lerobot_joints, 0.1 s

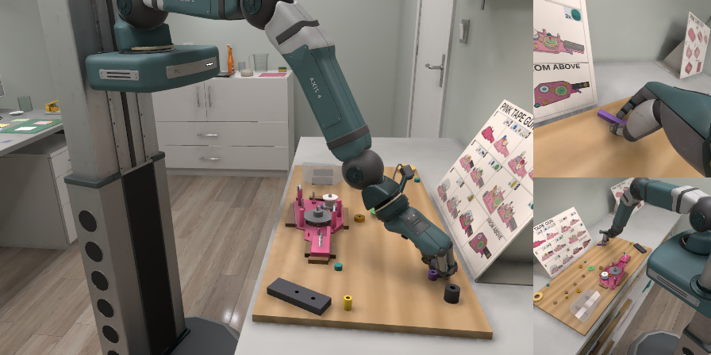R joints 9 85 66 -15 36, 746 -82 31, 25 32 -91, 79 -61 0, 5, tips 15 33 124, 16 61 125, 6 45 66. Torso joints 836. Base. Camera 771 -843 493, -41 84 -36, 90 43 -3
{"j1.pos": 9.5, "j2.pos": 85.4, "j3.pos": 65.9, "j4.pos": -14.5, "j5.pos": 36.2, "grip.pos": 6, "thumb_x.pos": 15.4, "thumb_y.pos": 32.7, "thumb_z.pos": 124.1, "index_x.pos": 15.9, "index_y.pos": 61.2, "index_z.pos": 125.3, "middle_x.pos": 6.5, "middle_y.pos": 44.7, "middle_z.pos": 65.9, "t1.pos": 835.8, "forward.pos": 0.0, "left.pos": 0.0, "turn_left.pos": 0.0}

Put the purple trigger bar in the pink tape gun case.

{"j1.pos": 9.6, "j2.pos": 85.8, "j3.pos": 67.5, "j4.pos": -18.7, "j5.pos": 41.7, "grip.pos": 7, "thumb_x.pos": 15.4, "thumb_y.pos": 31.3, "thumb_z.pos": 124.1, "index_x.pos": 15.8, "index_y.pos": 61.3, "index_z.pos": 125.2, "middle_x.pos": 6.5, "middle_y.pos": 43.1, "middle_z.pos": 70.6, "t1.pos": 835.8, "forward.pos": -0.1, "left.pos": 0.0, "turn_left.pos": 0.0}
